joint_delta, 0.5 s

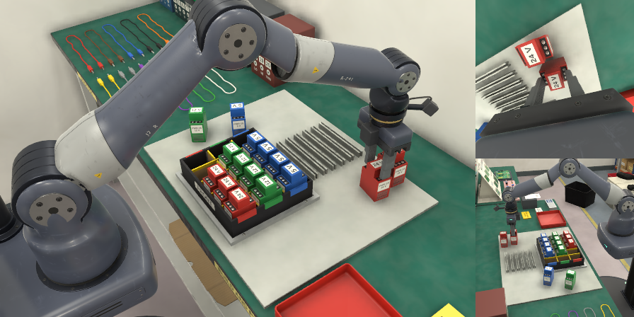R joints 11 63 48 0 69 -3, 661 -113 87, -1 0 -100, -13 -99 0, 43. Torso joints 511. Base. Camera 81 -622 756, 34 68 -65, 86 -50 -7

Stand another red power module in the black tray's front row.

R500498504500496500457 B500500500
